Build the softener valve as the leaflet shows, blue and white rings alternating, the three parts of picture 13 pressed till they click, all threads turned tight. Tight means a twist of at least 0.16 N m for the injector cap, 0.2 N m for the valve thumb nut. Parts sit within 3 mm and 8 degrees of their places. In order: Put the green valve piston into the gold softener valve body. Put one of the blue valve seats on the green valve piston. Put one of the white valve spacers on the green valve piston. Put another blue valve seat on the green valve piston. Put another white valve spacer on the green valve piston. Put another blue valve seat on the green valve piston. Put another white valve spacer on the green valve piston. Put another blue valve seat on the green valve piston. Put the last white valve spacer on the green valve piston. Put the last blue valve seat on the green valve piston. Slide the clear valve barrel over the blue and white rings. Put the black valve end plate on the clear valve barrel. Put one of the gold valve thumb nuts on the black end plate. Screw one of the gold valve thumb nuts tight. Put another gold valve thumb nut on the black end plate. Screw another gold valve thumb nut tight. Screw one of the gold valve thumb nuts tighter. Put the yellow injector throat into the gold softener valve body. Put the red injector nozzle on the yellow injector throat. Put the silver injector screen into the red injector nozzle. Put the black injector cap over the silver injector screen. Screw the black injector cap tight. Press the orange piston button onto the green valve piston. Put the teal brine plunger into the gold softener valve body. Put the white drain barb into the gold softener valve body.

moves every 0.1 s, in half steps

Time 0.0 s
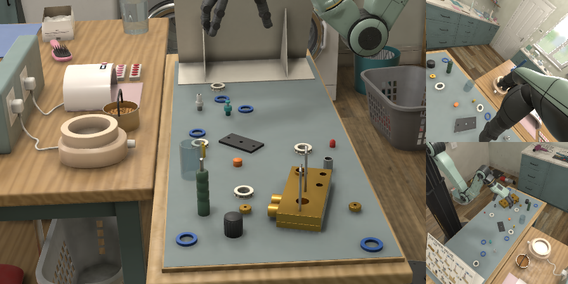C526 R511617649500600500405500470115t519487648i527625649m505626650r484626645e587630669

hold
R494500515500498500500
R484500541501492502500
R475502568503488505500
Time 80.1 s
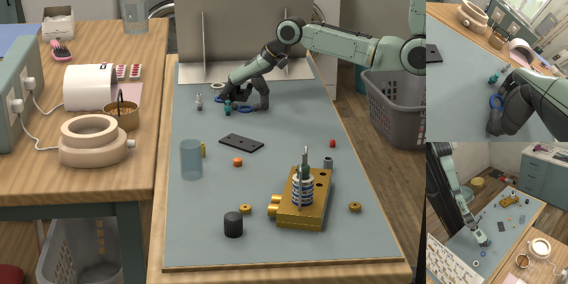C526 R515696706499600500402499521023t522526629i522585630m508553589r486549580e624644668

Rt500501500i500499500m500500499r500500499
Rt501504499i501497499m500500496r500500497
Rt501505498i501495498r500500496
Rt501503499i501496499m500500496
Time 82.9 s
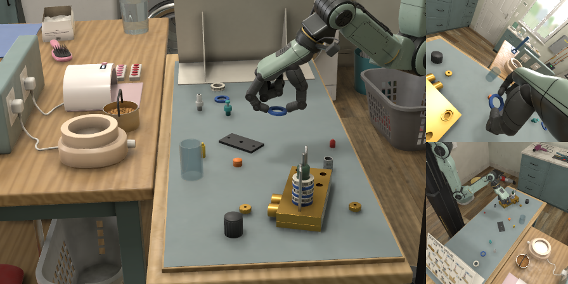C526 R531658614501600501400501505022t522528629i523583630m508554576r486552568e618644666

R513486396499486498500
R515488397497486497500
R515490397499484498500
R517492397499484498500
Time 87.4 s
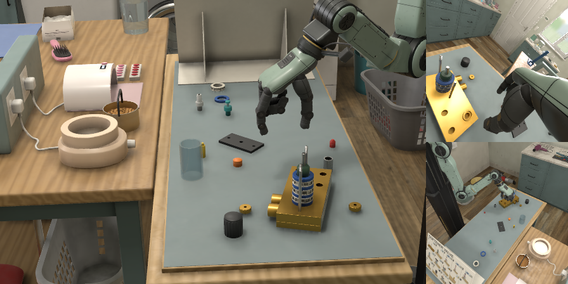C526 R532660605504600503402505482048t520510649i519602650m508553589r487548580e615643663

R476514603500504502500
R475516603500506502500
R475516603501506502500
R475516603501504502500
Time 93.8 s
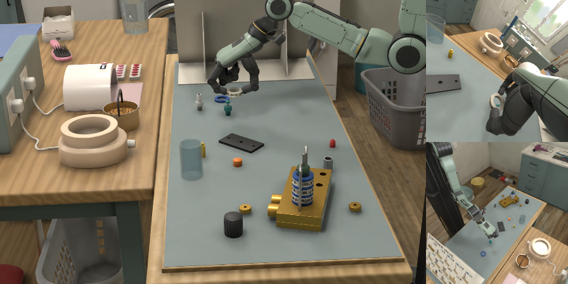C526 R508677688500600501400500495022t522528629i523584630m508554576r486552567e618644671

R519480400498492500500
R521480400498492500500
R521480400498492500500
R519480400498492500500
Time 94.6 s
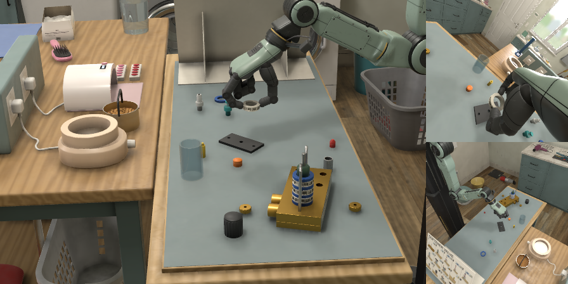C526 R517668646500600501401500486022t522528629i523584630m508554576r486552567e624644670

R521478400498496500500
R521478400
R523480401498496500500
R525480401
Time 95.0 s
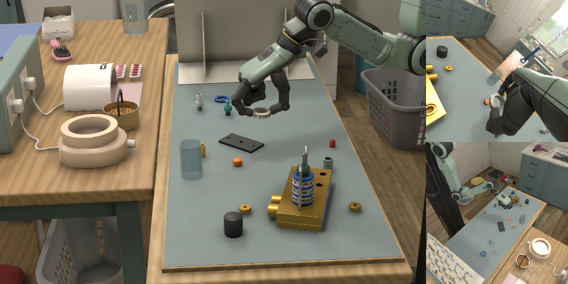C526 R522662621499600501402499483022t522528629i523584630m508554576r486552567e619644668

R526480403
R526480401498498500500
R526482401498496500500
R528484402
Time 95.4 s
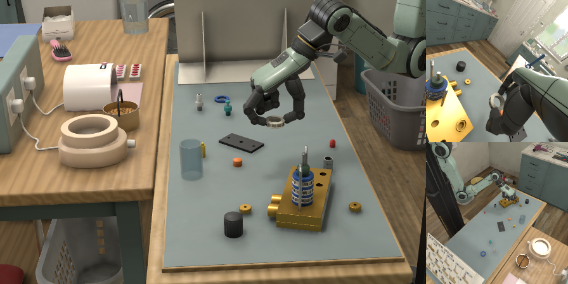C526 R528658599499600501402499481022t522528629i523584630m508554576r486552567e612643660

R530486402499496498500
R530488402
R529492408
R526498418498498500500
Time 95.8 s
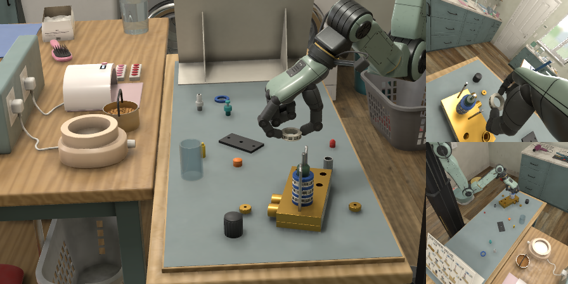C526 R535656577499600501402500480022t522528629i523584630m508554576r486552567e607640649

R522508435
R517514455498498500500
R510510478
hold
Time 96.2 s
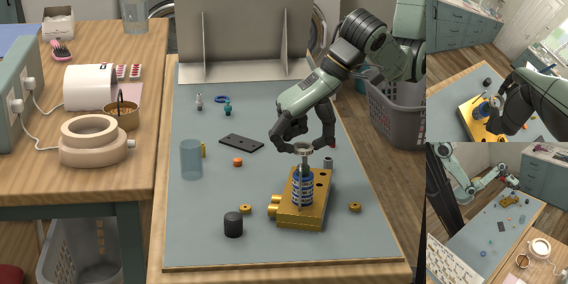C526 R539658566500600500402500479022t522528629i523584630m508554576r486552567e606639643

hold
hold
hold
hold
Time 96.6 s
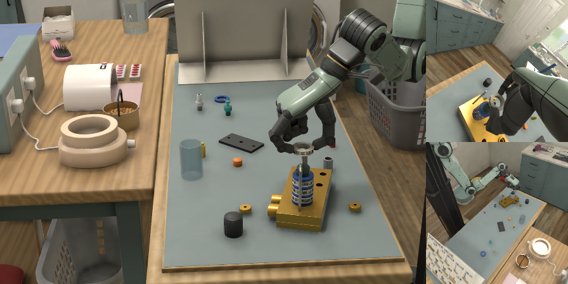C526 R538658566500600500402500479022t522528629i523584630m508554576r486552567e606639644

R500508500498500500500
R501518502494500500500
R501522502
R502520500
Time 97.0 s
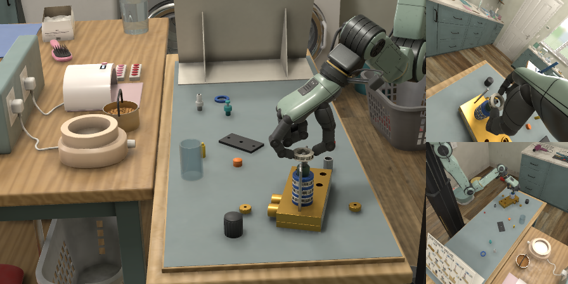C526 R539662567500600497402499479022t522528629i523584630m508554576r486552567e608640646

R500520500
R500522500
R500522500
R500522500
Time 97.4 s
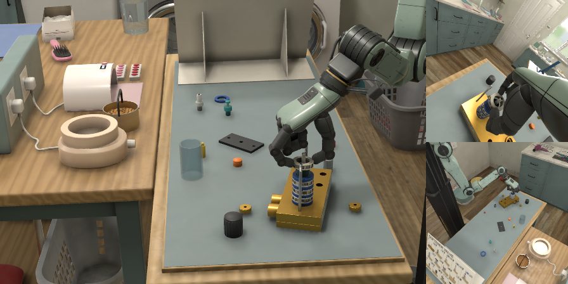C526 R539666566499600497402499479022t522528629i523584630m508554576r486552567e609640648

R502522500
R500520500
R500512500
Rt500506498i501494499m500500499
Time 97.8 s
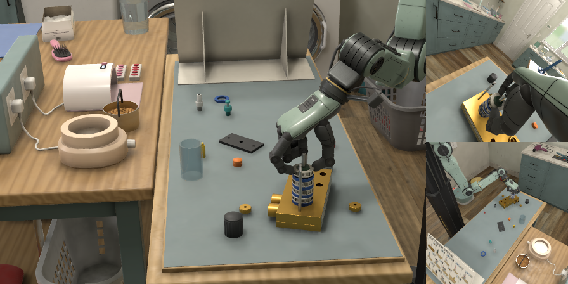C526 R539670566500600497402499479022t522528629i523584630m508554576r486552567e609641649

hold
hold
R500502500t500503499i500496499
Rt500499500i500500499m500500501
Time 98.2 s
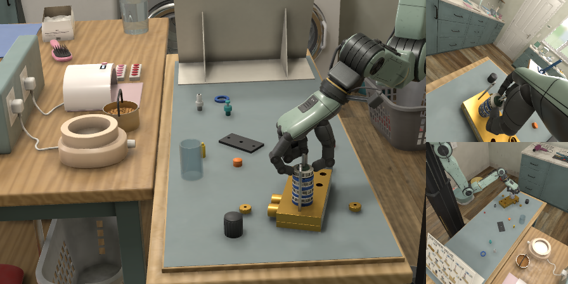C526 R539670566499600497402499479022t522528629i522584631m508554575r486552567e610641649

hold
Rt500499500i500500499
Rt500499500i500501500
Rt500498500
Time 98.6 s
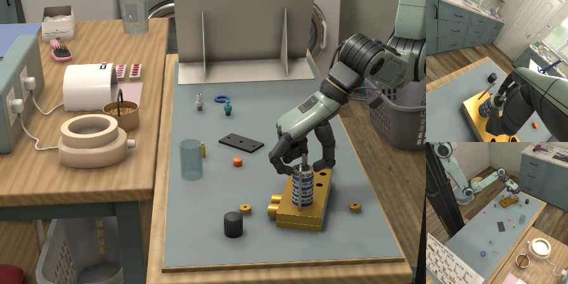C526 R539670566499600497402499479025t522526629i522586631m508554576r486552567e610641649

Rt499495501i499505500r500500501
R500496500t495492508i498508506m500499506r500498505
R500476500t495491512i498508510m500500507r500499506
R500454502t498491515i498509515m500500507r500499506
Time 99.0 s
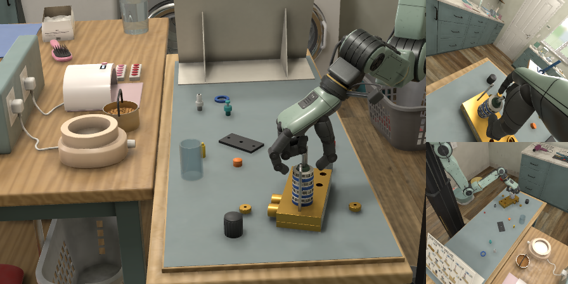C526 R539667566499600497402499479039t518516639i520596640m508553582r486551572e609641648

R497440514t501493512i500503512m500500507r500499506
R494438532t503496507i500501507m500499506r500498505
R487458561500498498500i500502502r500498504
R480486590t502500500i500503501
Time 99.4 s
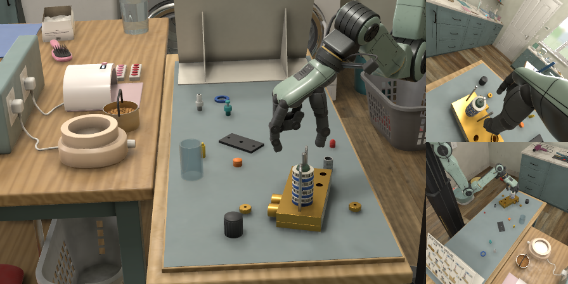C526 R537656574500600497402499478046t520511649i520599649m508552589r487549578e608641649

R479502602502498500500
R479508602t499500500r500500501
R477510599
R476512599
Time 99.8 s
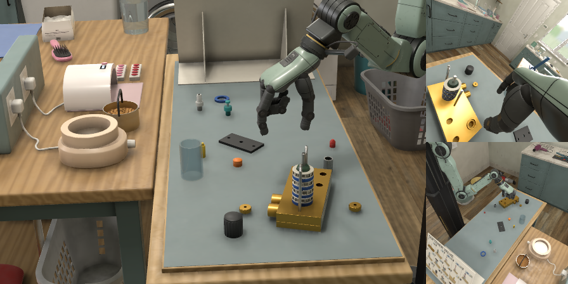C526 R532657599500600497403499477047t520511649i520602650m508552589r487548580e614643662

R474514599t499500500
R474516599502500499500
R474518599
R474518597
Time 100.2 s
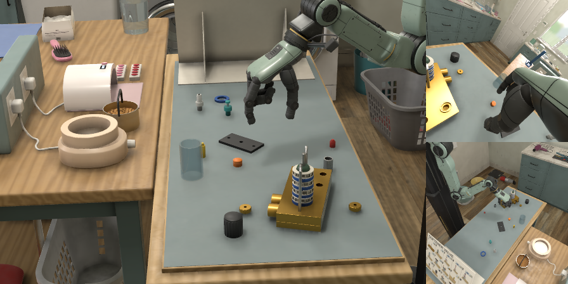C526 R526661621501600497403500476047t519511649i520602650m508552589r487548580e621644669

R475518595
R474520597
R472520596503502503500
R474520599
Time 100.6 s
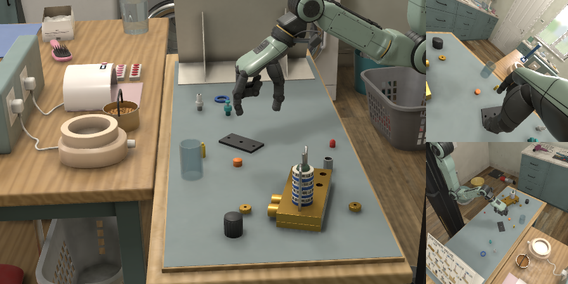C526 R521665640500600498403499477047t519511649i520602650m508552589r487548580e625644670

R474520597
R474520597502502500500
R474520597
R474520597
